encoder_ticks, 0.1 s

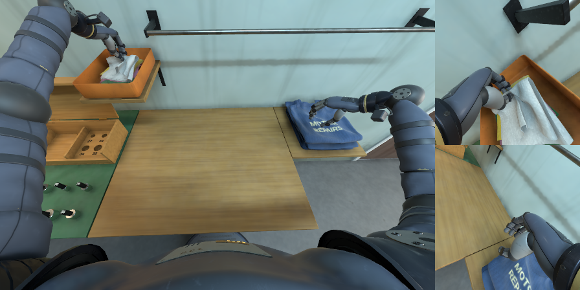R joints 22 56 3 84 -90 79 136, 536 -442 1022, 11 17 -98, 74 65 19, 37, tips 15 21 125, 21 72 126, 4 72 125, -12 73 122, -28 76 109. L joints 91 31 -62 34 72 -60 -8, 795 364 1170, 17 -2 -99, -98 13 -17, 0, tips 14 -43 122, 21 -58 125, 4 -59 125, -13 -54 122, -27 -55 110. Torso joints 751. Base. Head -3 54. Camera 123 -4 1452, 58 -3 -81, -5 -100 0
2301,2691,2080,3004,1026,2945,3592,37,15,21,125,21,72,126,4,72,125,-12,73,122,-28,76,109,3083,2397,1346,2436,2867,1364,1954,0,14,-43,122,21,-58,125,4,-59,125,-13,-54,122,-27,-55,110,751,0,0,2048,2016,2668

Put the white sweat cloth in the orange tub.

2302,2690,2080,3003,1026,2945,3591,37,15,20,125,21,72,125,4,72,125,-12,74,122,-28,76,109,3084,2394,1347,2430,2867,1364,1951,0,17,-53,118,20,-49,122,5,-56,123,-13,-54,122,-27,-55,110,751,0,0,2048,2017,2668
